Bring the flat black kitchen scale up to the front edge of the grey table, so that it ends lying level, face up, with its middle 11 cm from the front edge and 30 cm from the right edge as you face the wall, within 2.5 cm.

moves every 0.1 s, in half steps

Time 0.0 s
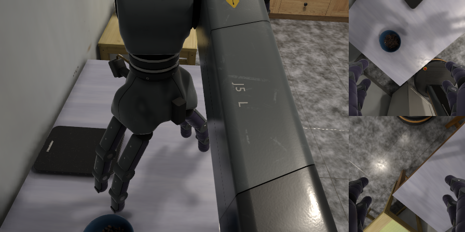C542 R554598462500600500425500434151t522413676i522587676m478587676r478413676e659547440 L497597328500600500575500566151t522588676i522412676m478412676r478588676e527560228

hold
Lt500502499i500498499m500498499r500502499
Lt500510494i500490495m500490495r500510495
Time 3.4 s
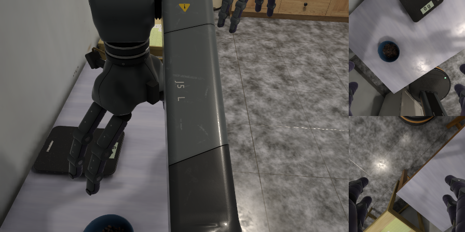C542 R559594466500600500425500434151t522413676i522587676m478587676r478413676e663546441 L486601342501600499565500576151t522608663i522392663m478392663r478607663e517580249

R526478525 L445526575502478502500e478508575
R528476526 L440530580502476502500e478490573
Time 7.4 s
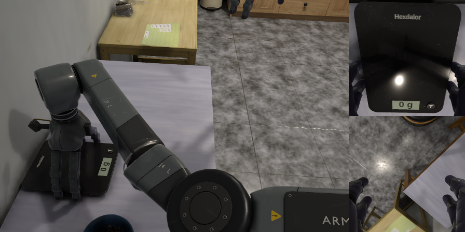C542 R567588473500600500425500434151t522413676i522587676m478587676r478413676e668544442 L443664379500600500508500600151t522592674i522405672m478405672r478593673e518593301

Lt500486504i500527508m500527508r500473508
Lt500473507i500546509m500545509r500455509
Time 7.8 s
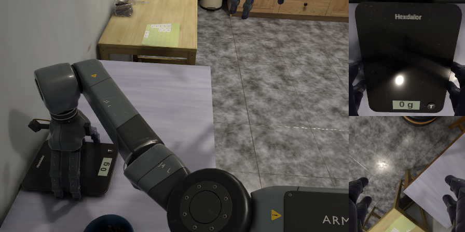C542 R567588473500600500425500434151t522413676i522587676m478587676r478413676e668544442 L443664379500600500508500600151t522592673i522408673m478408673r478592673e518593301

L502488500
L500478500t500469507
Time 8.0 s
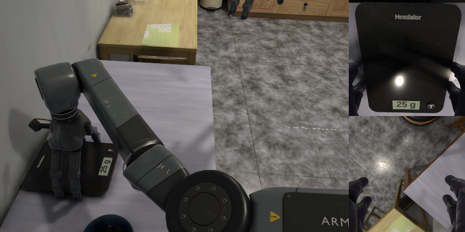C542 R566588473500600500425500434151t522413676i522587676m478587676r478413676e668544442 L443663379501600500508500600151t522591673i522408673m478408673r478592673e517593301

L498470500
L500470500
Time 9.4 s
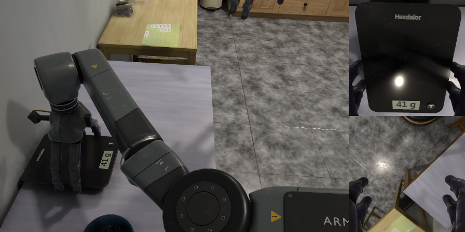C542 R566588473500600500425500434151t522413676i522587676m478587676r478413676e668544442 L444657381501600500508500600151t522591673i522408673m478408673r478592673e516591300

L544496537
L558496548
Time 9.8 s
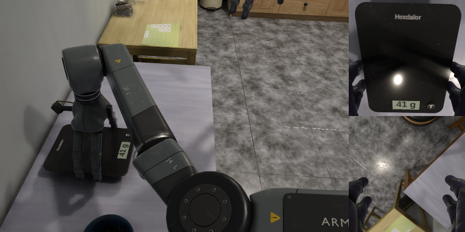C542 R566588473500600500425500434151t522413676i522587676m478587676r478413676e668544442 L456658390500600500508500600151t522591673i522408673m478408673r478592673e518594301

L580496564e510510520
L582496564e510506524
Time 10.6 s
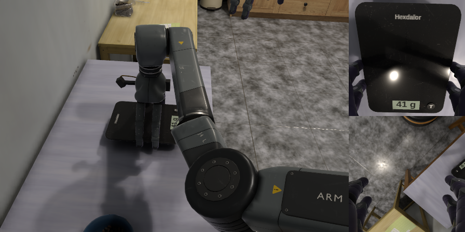C542 R566588473500600500425500434151t522413676i522587676m478587676r478413676e668544442 L491658419500600500508500600151t522591673i522408673m478408673r478592673e525598316

L579496566e552534561
L578500561e564542563
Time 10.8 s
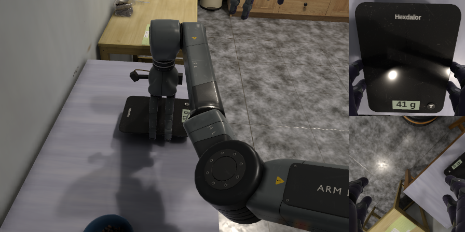C542 R566588473500600500425500434151t522413676i522587676m478587676r478413676e668544442 L500657426500600500507500600151t522591673i522408673m478408673r478592673e531601323

L573502556e564536559
L560506548e556524547
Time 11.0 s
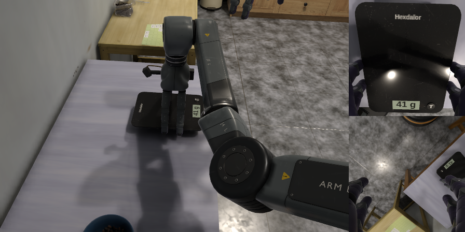C542 R566588473500600500425500434151t522413676i522587676m478587676r478413676e668544442 L508658433500600500507500600151t522591673i522408673m478408673r478592673e538605329

L546512537e544514537
L528514524
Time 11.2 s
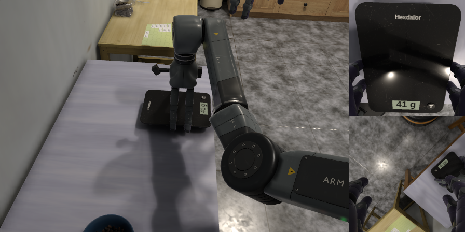C542 R567588473500600500425500434151t522413676i522587676m478587676r478413676e668544442 L513660437500600500507500600151t522591673i522408673m478408673r478592673e543606334

L516516511
L507514503
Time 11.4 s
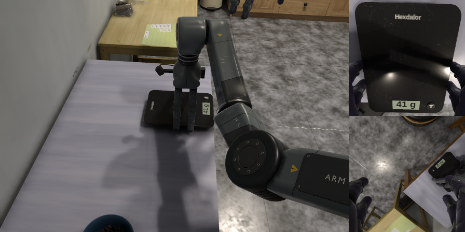C542 R566588473500600500425500434151t522413676i522587676m478587676r478413676e668544442 L515662438500600500507500600151t522591673i522408673m478408673r478592673e544607335

L502512500
hold
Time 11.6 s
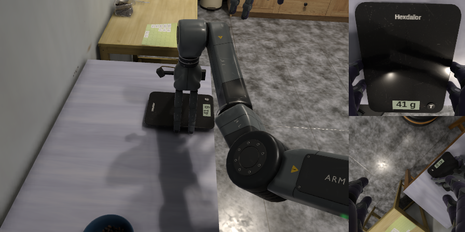C542 R566588473500600500425500434151t522413676i522587676m478587676r478413676e668544442 L515663439500600500507500600151t522591673i522408673m478408673r478592673e545607335

hold
L500500500t500476506i500535508m500535508r500462508
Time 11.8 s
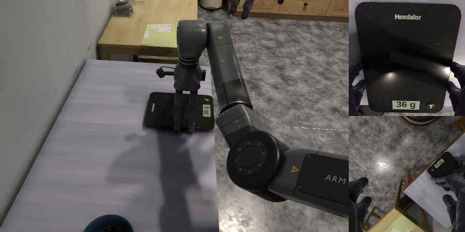C542 R567588473500600500425500434151t522413676i522587676m478587676r478413676e668544442 L515664439500600500507500600151t522591673i522408673m478408673r478591673e545607335

L500498500t500492502i500512504m500512504r500487504
Lt500501500i500499500m500499500r500501500
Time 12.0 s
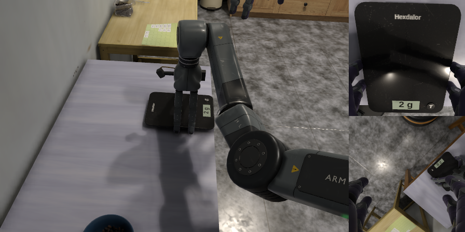C542 R567588473500600500425500434151t522413676i522587676m478587676r478413676e668544442 L515664439500600500507500600151t522591673i522407672m478407672r478592673e545607335

L500496498t500501500
L500494498t500502499i500499499m500499499r500501499
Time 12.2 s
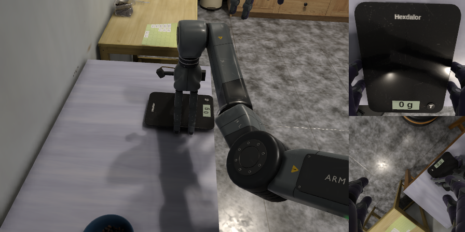C542 R566588473500600500425500434151t522413676i522587676m478587676r478413676e668544442 L515663439500600500507500600151t522593673i522405672m478405672r478594672e545607335

L500492500t500499500i500501500m500501500r500499500
L500484500t500505496i500496496m500496496r500504496
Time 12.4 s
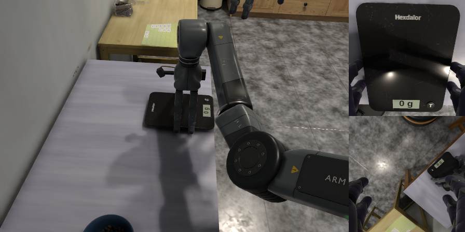C542 R567588473500600500425500434151t522413676i522587676m478587676r478413676e668544442 L515663439500600500507500600151t522594672i522405671m478405671r478594672e545607335

L500472500t500507495i500494496m500494496r500506496
L500452498t500513490i500485490m500485490r500514490
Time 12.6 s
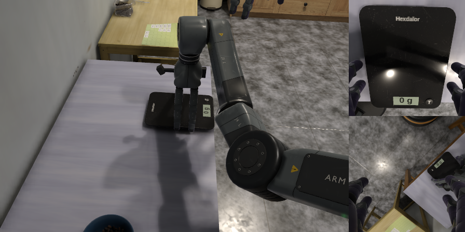C542 R567588473500600500425500434151t522413676i522587676m478587676r478413676e668544442 L515660439500600500507500600151t522598669i522403669m478403669r478597670e544607335

L503432496t500510493i500490493m500490493r500511493e502494509
L512416490i500494496m500494496e512502510
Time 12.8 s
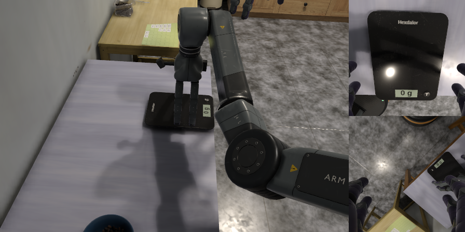C542 R566588473500600500425500434151t522413676i522587676m478587676r478413676e668544442 L515653438500600501507499600151t522606663i522394664m478394664r478605664e544606335

L522410482e519508510
L527418477e521514508
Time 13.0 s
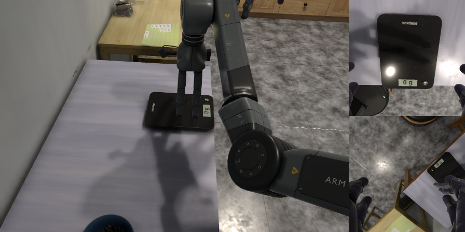C542 R567588473500600500425500434151t522413676i522587676m478587676r478413676e668544442 L517643436500600501507499600151t522608662i522393663m478393663r478607663e546607336

L522446480e517512507
L510478490
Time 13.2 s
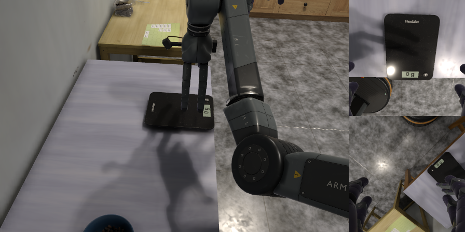C542 R567588473500600500425500434151t522413676i522587676m478587676r478413676e668544442 L520636434499600501507499600151t522608662i522393663m478393663r478607663e548609336

hold
hold
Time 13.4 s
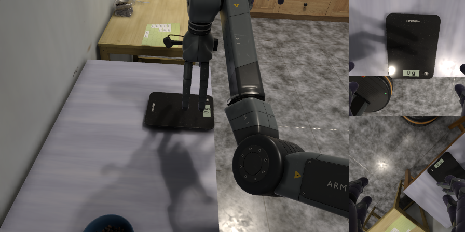C542 R566588473500600500425500434151t522413676i522587676m478587676r478413676e668544442 L520635434500600501507499600151t522608662i522393663m478393663r478607663e548609337

hold
hold
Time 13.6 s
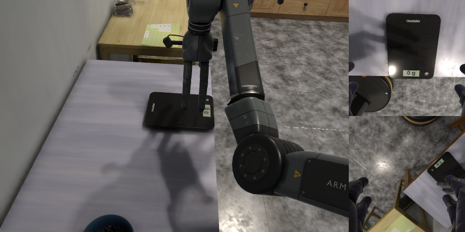C542 R566588473500600500425500434151t522413676i522587676m478587676r478413676e668544442 L520636434500600500507500600151t522608662i522393663m478393663r478607663e548609337

hold
hold
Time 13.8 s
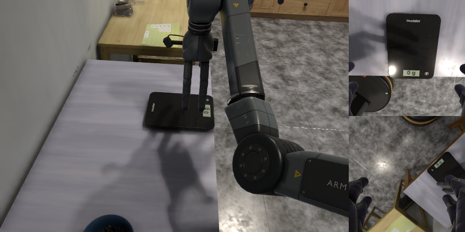C542 R567588473500600500425500434151t522413676i522587676m478587676r478413676e668544442 L520636434500600500507500600151t522608662i522393663m478393663r478607663e548609337

hold
hold
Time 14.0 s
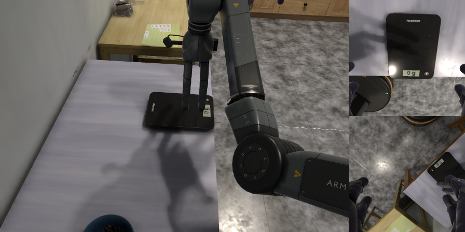C542 R566588473500600500425500434151t522413676i522587676m478587676r478413676e668544442 L520636434500600500507500600151t522608662i522393663m478393663r478607663e548609337

hold
hold
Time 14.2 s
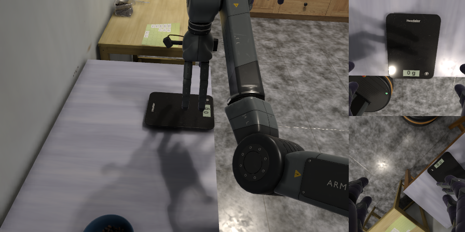C542 R567588473500600500425500434151t522413676i522587676m478587676r478413676e668544442 L520636434500600500507500600151t522608662i522393663m478393663r478607663e548609337

done
